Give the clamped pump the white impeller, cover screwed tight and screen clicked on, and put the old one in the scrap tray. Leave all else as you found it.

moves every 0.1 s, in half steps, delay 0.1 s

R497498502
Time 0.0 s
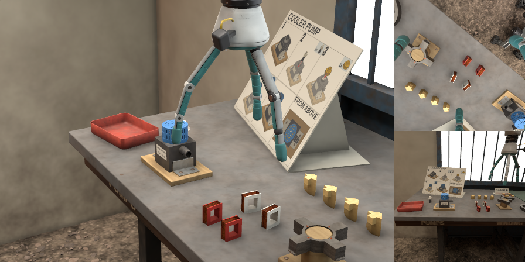C522 R516596486500600500440500580175t500404700i583548700m417548700e449483437

R492498517500522500500t500506500i495497500m505497500
R486502542500558500500t500512500i490494500m510494500
R475508574500590500500t500512500i490494500m510494500
R466512605500610500500t500511500i491495500m509495500
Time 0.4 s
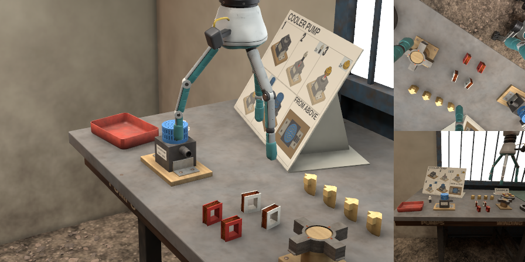C522 R515596489500600500453500588160t500413700i575543700m425543700e450483438

R459516626500618500500t500511500i490495500m510495500
R457516637500622500500t500511500i490495500m510495500
R454516640500622500500t500511500i491495500m509495500
R454516640500624500500t500511500i491494500m509494500
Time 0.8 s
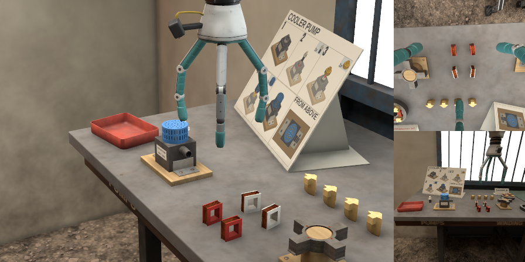C522 R509599508500600500513501599132t500428700i563537700m437537700e456492439

R454516640502624499500t500511500i491494500m509494500
R454516640502624499500t500511500i490494500m510494500
R456516642501624497500t500511500i490495500m510495500
R456516642499622498500t500511500i490494500m510494500e549688604
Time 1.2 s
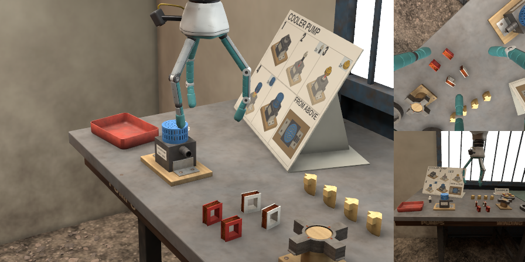C522 R502603532500600500577500564101t500444700i550529700m450529700e468528447

R454520643500622500500t500511500i490494500m510494500e545664620
R457522644500622500500t500505499e546618622
R456528642500622500500t500521496i474485495m526485495e547580619
R456534639499622498500t500502500i497499500m503499500e547550615
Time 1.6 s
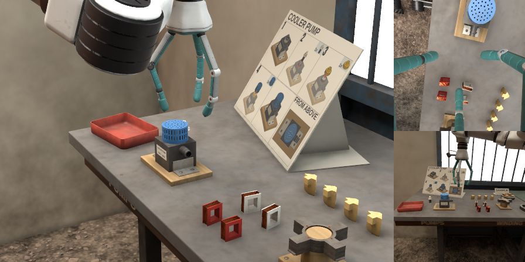C522 R496606551500600500599500512079t500454699i540523700m460523700e473548462

R458538627499622498500t500513499i484491497m516491497e538538604
R463538609499622498500t500491502i512507502m488507502e528528588
R471530579502600499500e514524562
R482518546502566499500e505514532
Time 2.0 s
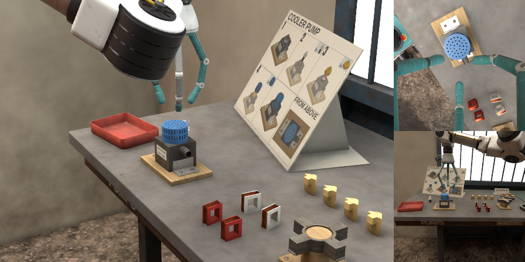C522 R490612570500600499586500450061t500461699i531518699m469518699e480556480

hold
hold
hold
hold
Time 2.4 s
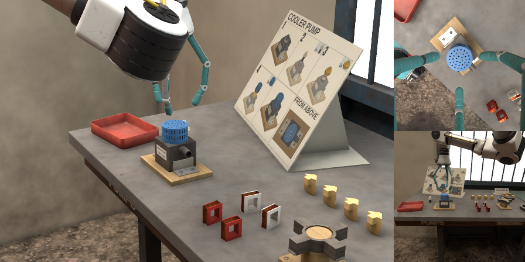C522 R488614574500600500574500433076t500456700i539522699m461522699e481558485

R498500501
R498514501
R498534501
R497558502
R497572502
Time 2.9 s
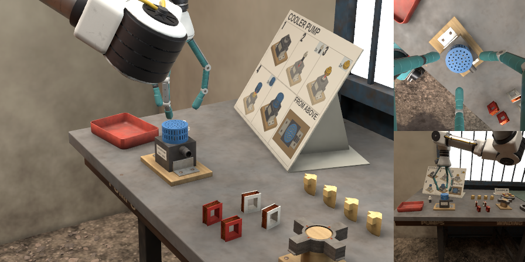C522 R489617575500600500574500433076t500456700i539522699m461522699e480558485

R497574502
R498564501
R498542501
hold
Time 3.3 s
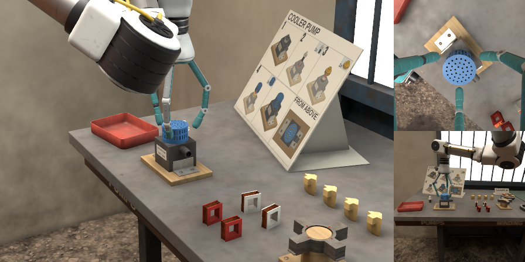C522 R489629575499600500574500433076t500456700i539522699m461522699e477563485

hold
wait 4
R496496500
R494494501
hold
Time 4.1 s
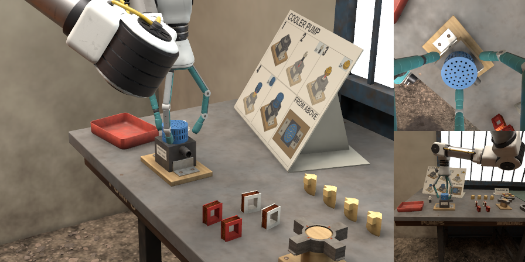C522 R489630575500600500574500433076t500456700i539522699m461522699e477563485

hold
hold
hold
Rt500506500i495497500m505497500
Rt500511500i490494500m510494500
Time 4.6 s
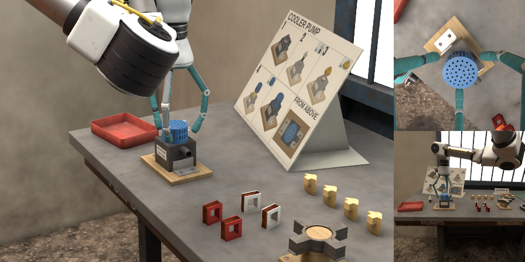C522 R488630575500600500574500433076t500456700i538522699m461522699e477563485

Rt500512500i490494500m510494500
Rt500512500i490494500m510494500
Rt500505499i493496499m507496499
R497498499t500518494i475486492m524486492
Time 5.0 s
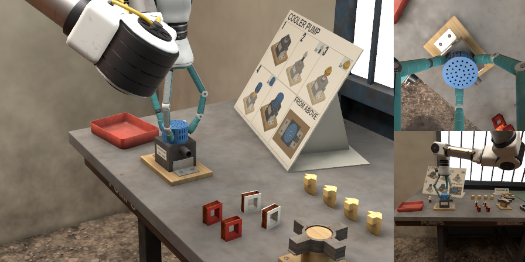C522 R488630575500600500574500433052t500469700i529517700m471516700e477563485

Rt500535487i455474480m544474480
Rt500544481i444468470m555468470
R497492499t500543482m554469471
R497482499t500542483
R499468498i445467470m555469471
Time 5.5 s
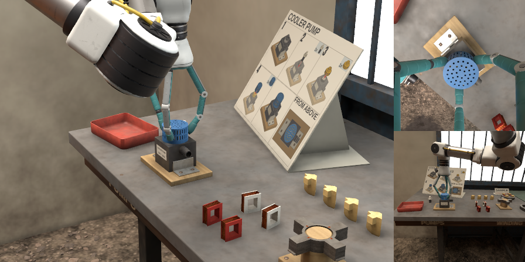C522 R488630575500600500574500433048t500472697i528517699m473516699e477563485

R500450500t500540485
R516436492500502500500
R544432480500504500500
R576442467500506500500
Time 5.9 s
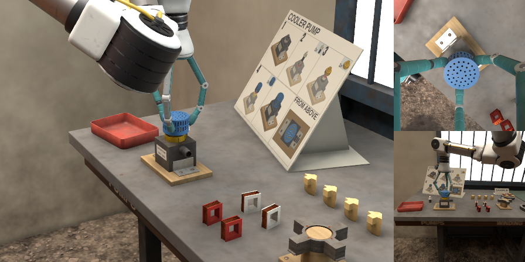C522 R489622574500600500574500433048t500472697i528517699m473516699e479560484

R601460457500508500500
R615480451500508500500e510458470
R623494448500508500500
R620516450499508498500
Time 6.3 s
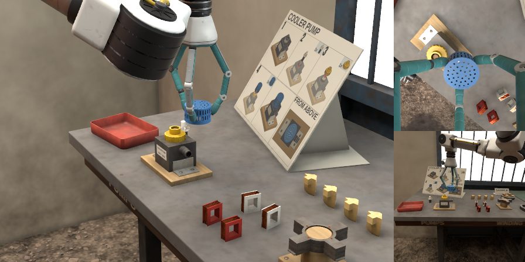C522 R502617569500600500572500430048t500472697i528517699m473516699e480555481

R606544454499508498500
R581576464499508498500
R549604477499508498500i444467470m556470471
R523620488501508497500
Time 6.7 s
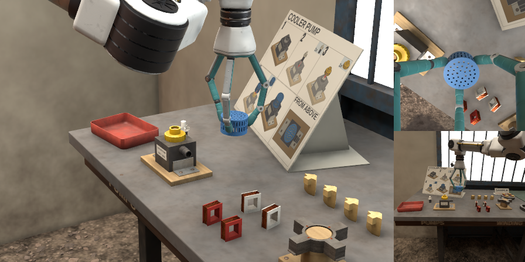C522 R521624562499600500568500427048t500472697i528517699m473516699e480555480

R505622497501508497500
R501604497
R497580499501504497500
R497552499e494514506
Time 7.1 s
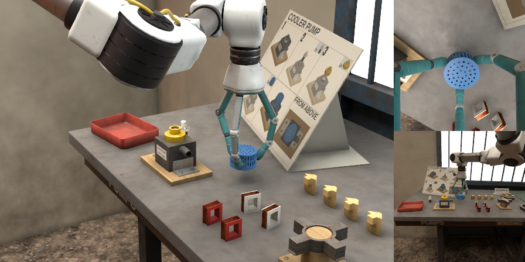C522 R524640561499600500565500424048t500473697i528517699m473516699e478560482

R497526502
hold
R497502502
Rt500539486i444468470
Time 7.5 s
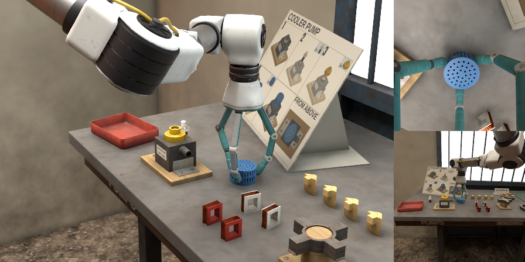C522 R524647561500600500565500424048t500473697i528517699m473516699e477562482

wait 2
Rt500520494i469483489m530484489
Rt500500499i500500501m500500501
Rt500499500i501500500m499500500
Rt500499500i501500500m499501500
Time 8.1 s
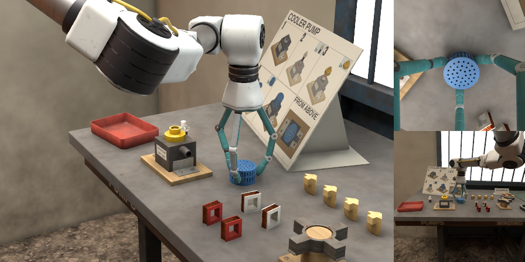C522 R524647561501600500565499424051t500471697i529518700m472517699e477562482

Rt500499500i501500499m499500499
R497492499t500498500i501501500m499501500
R497470499t500492501i505503500m495503500
R497440499t500492502
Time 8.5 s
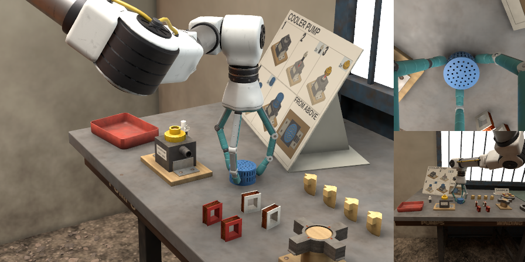C522 R523647561500600500565500424058t500467698i532519699m469519699e477562482

R498402501500502500500t500493501i503501500m496502500
R494376501500504500500t500497501
R474366511500506500500
R447376521498506501500
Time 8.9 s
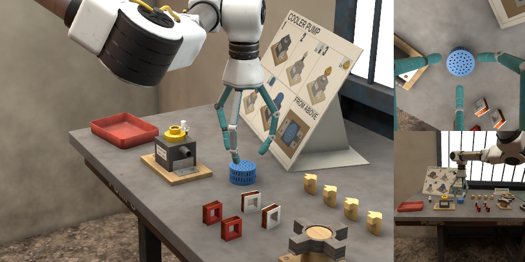C522 R523633561501600500564500423068t500460699i535520699m466521699e478558480

R413408534498508501500e510480496
R385444547498508501500e503500505
R369472554498508501500
R363492556501508502500
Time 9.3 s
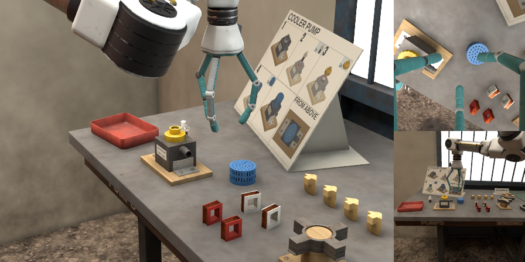C522 R511620566501600500561499421068t500460699i535520699m466521699e480554480

R372520552501508502500
R391546543501508502500
R424566530
R457570517500506500500
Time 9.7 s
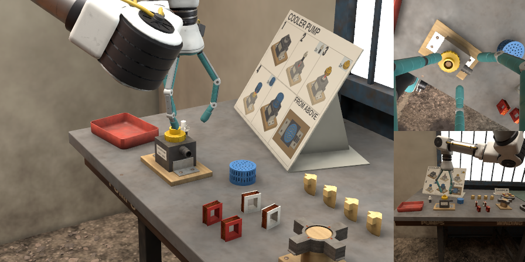C522 R492623573500600500557500418068t500460699i535520699m466521699e478560483

R481552507500504500500
hold
hold
hold
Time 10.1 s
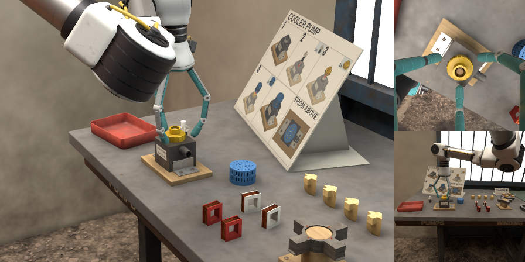C522 R488631575500600500556500417068t500460699i535520699m466521699e476565485

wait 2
Rt500505500i495497500m504497500
Rt500511500i490494500m509494500
Rt500512500i490494500m510494500
Rt500512500i490494500m510494500
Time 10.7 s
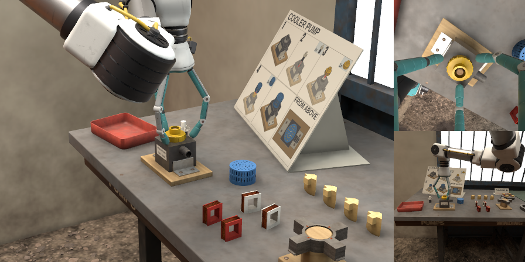C522 R488631575500600500556500417058t500465699i531518699m469518699e476566485

Rt500501500i498499500m501499500
Rt500512497i483490495m515491496
Rt500529489i462478483m536479484
Rt500545480i446469469m553469470
R497498499500494500500i446469469
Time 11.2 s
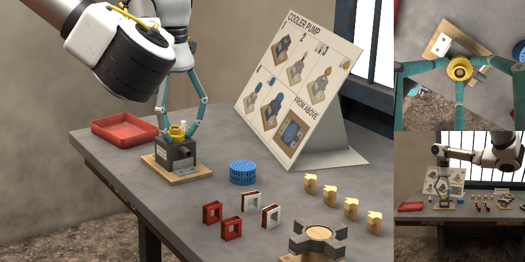C522 R488632575500600500556500417039t500475698i523513699m478514698e476566485

R497496499500484500500t500542482
R499496498500472500500
R499496498500464500500
R499496498500456500500
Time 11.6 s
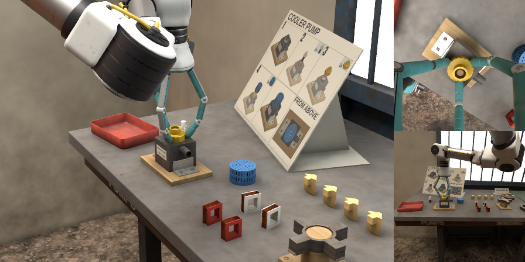C522 R488632575500600500565500424038t500476698i521516699m476511698e476565485

R496496498500450500500i450465470m555473470
R496496498500440500500i452463470m557475470
R495496496500428500500i455461471m558478470e512474493
R495496496500406500500i456460471m559479470
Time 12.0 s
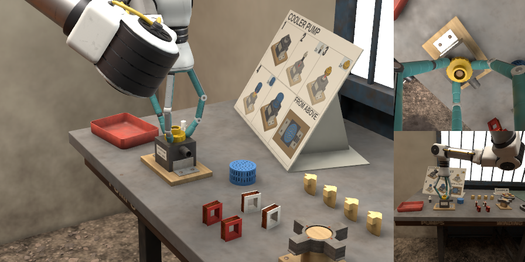C522 R489632575500600500581500441038t500476698i518518698m474509698e477564484

R496496498500384500500
R498496497500366500500
R498496501500356500500i448466469m553471470
R500496504500352500500i445470469m548468471
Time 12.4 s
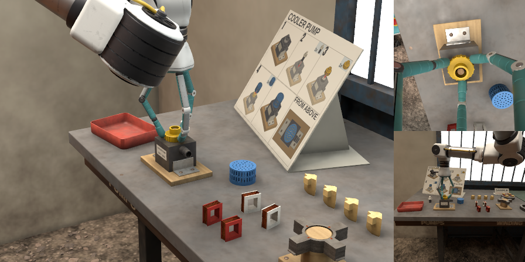C522 R488632574500600500600500507039t500476698i527509699m483518698e480558483

R499496505500350500500i442473469m545466472
R497494507500348500500e518466498
R496496505500348500500
R496496505500348500500
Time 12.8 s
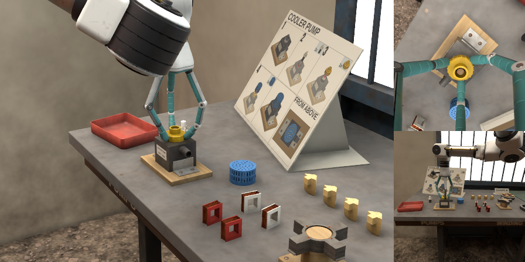C522 R489631574500600500572500570038t500476698i525512699m480515698e481555484

R496496505500350500500t500541483m550469471
R495496503500350500500
R495496503500350500500
R495496503500350500500
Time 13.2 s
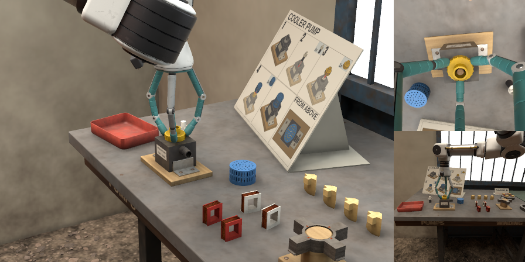C522 R489631574501600500500500600038t500476698i524513699m479514698e483551484

R495496503500348500500
R494496501500348500500e512470500
R494496501500348500500
R494496501500350500500
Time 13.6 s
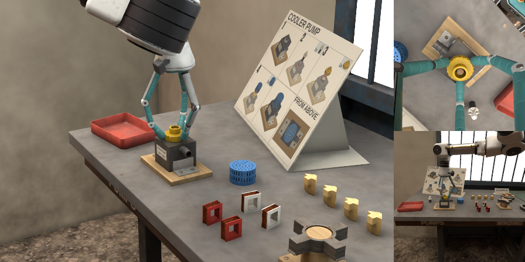C522 R489631575500600500428500569038t500476698i524513699m479514698e485548484

R494496501498350501500
R493496500498350501500
R493496500500350500500
R495496499500350500500
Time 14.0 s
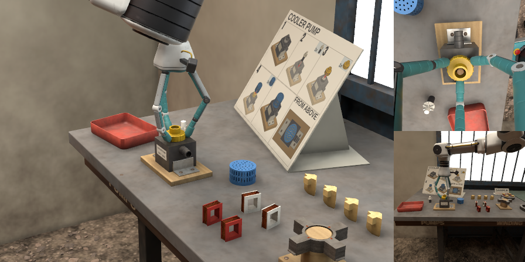C522 R489631575500600500400500496038t500476698i524513699m479514698e487544485

R495496499500350500500
R495496499500348500500e508474498
R496496498500348500500
R496496498500372500500
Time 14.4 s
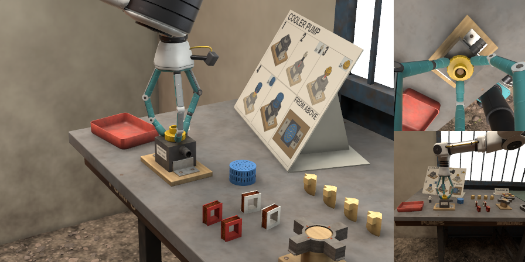C522 R489631575500600500441500419038t500476698i524513699m479514698e488540486

R496496498500416500500
hold
Ri445470468m550469470
hold
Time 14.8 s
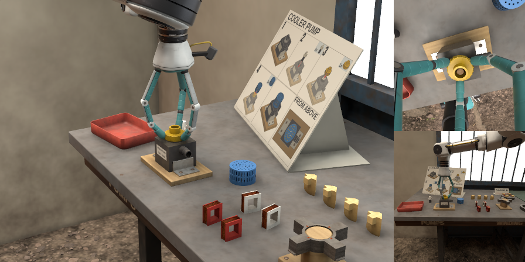C522 R488631575500600500473500404038t500476698i524513699m479514698e489539486

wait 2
Rt500521493i470483489m528483489
Rt500501500i500500501m500500501
Rt500499500i501500500m500501500
Rt500499500i501501500m499501500
Rt500499499i501501499m499501499
R497498499500506500500t500499500i502501500
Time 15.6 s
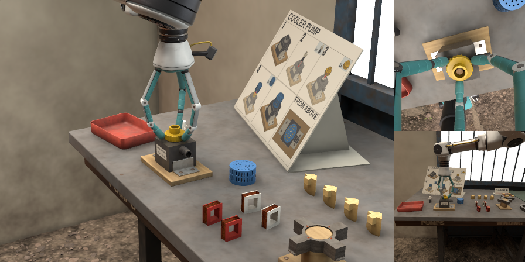C522 R488631575500600500474500403044t500472698i526514699m476514699e489539485

R497498499500542500500t500498500i503502500m498502500
R498498501500584500500t500498500i502501500
R498498501500618500500i501501500
R497498502500636500500t500499500m498501500
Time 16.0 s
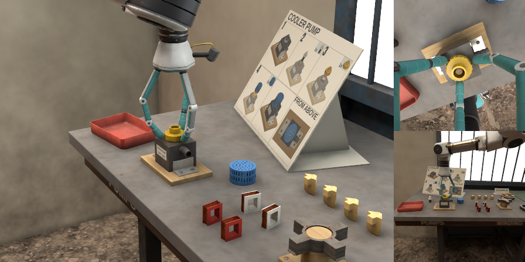C522 R489631575500600500451500413049t500470698i528516699m474516699e488540485

R496498500499642498500t500498501i501501500m498501500
R497496502499644498500m497500500e494514494
R496496500500644500500t500498501m498500501
R498498501500644500500
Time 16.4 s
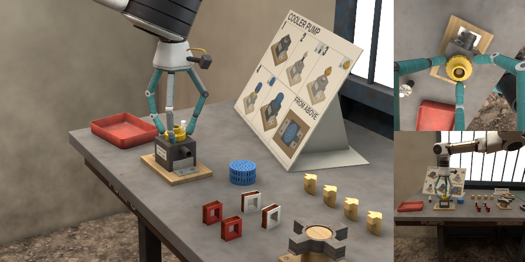C522 R489631575500600500402500479053t500467699i529517699m471517699e487543485

R497498499500644500500i501500501
R498498501500644500500t500499500
R497498499500644500500
R497498499500644500500e492514495
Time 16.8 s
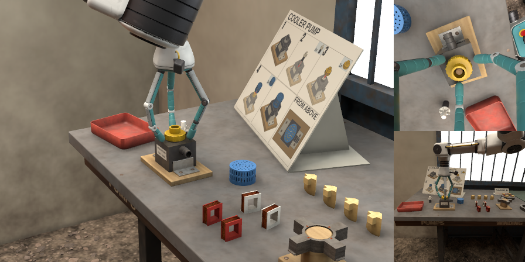C522 R489631575500600500415500553055t500466699i530517700m471517700e486546484

R496498500500644500500
R497498502500644500500
R497498502500642500500
R498496501500642500500
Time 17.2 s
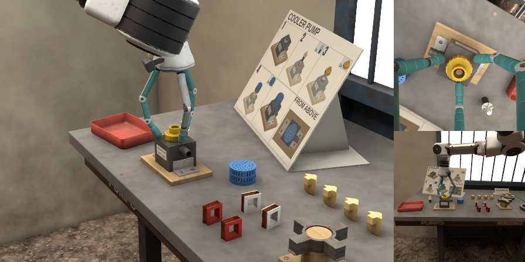C522 R488631575500600500476500597055t500466699i530517700m471517700e484549484

R497498499500644500500
R497496499500644500500
R497498499500644500500
R496498500500644500500e489518497
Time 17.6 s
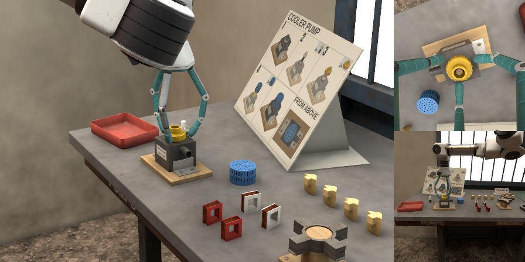C522 R488631575500600500542500591055t500466699i530517700m471517700e483552484

R498498501500644500500
R498498501500638500500
R498498501500602500500
hold
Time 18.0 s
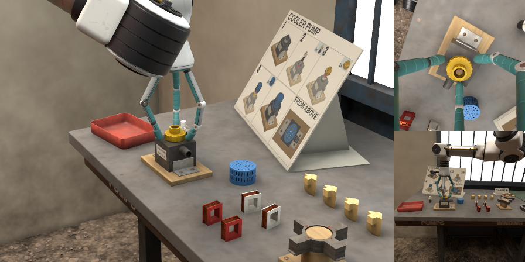C522 R488631575500600500595500532055t500466699i530517700m471517700e481557484

hold
hold
hold
hold
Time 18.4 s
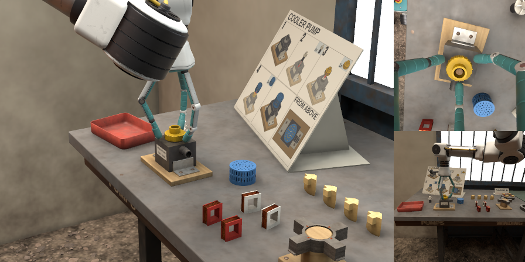C522 R489631575500600500598500521055t500466699i530517700m471517700e480557484

Rt500502501i497499500m503498500
Rt500508501i492496500m508496500
Rt500512500i489494500m510494500
Rt500506498i492496498m507496498
Rt500519493i475486490m525485490
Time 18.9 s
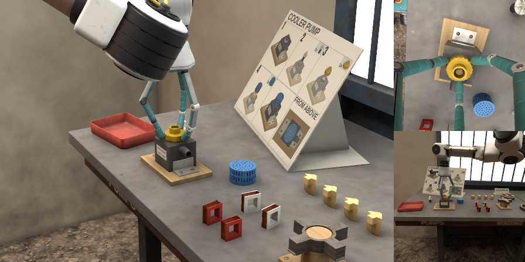C522 R489631575500600500598500521043t500472700i524514700m476514700e480557484

Rt500535485i456475477m545474477
R496496500500494500500t500544481i445469468m555468468
R496496500500458500500i446469469
R498496501500416500500
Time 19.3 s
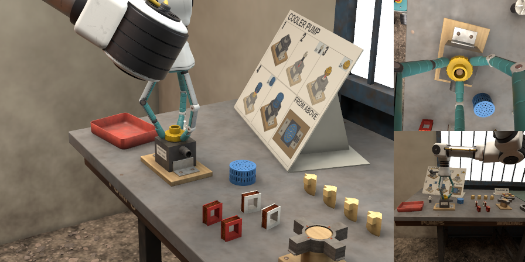C522 R488631575500600500598500522039t500475698i522513699m478514699e480557484

R498494501500382500500t500541483
R498494501500366500500
R498494501500360500500
R498494501500358500500e515466498
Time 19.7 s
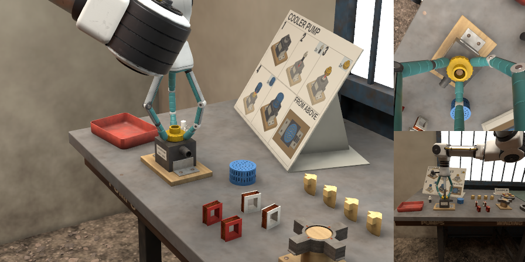C522 R488631575500600500574500567038t500475698i522514699m477513699e482555484

R498494501500356500500
R498494501500356500500
R497494502500356500500
R497494502499356498500i448467469m555470469
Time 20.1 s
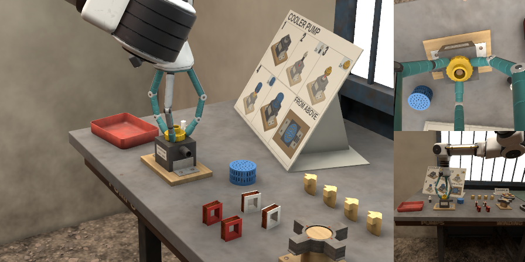C522 R489631575500600500498500600038t500475698i522514699m477513699e484550484

R497494502499356498500
R497494502499356498500
R497492502500356500500
R496492500500354500500
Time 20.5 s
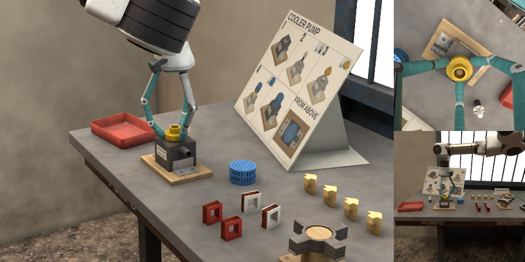C522 R489631575500600500429500570038t500475698i522513699m478513699e485547484

R496492500500354500500e510472501
R496492500499356498500
R496492500499356498500i446469468m554469468
R496492500499356498500
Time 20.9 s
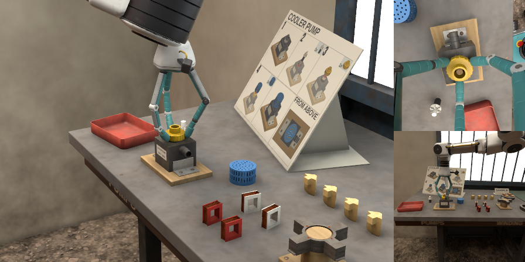C522 R489631575500600500400500510038t500475698i522513699m478514699e487544485

R496492500500356500500
R496492500500356500500
R496490500500356500500
R496490500500362500500
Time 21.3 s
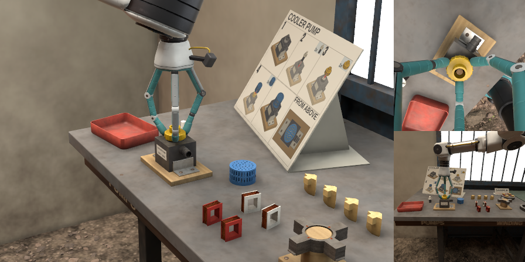C522 R489631575500600500428500431038t500475698i522514699m478513699e488541485

R496490500500398500500
hold
hold
R497500499500492500500
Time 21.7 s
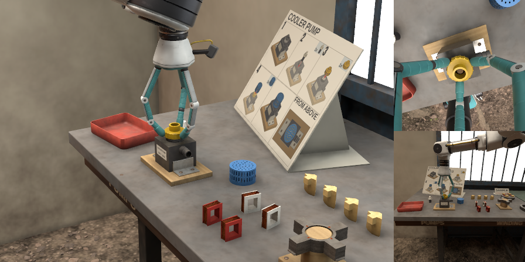C522 R488630575500600500471500404038t500475698i522514699m478514699e489539486

hold
Rt500540484i446467468m555469468
R497494499
R498472501
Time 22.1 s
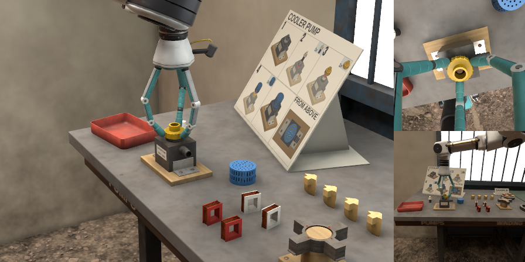C522 R489630575500600500474500403038t500475697i522514699m478514699e488539485

R505448504e506472494
R531434521500502500500
R562438537500506500500
R594456555500508500500
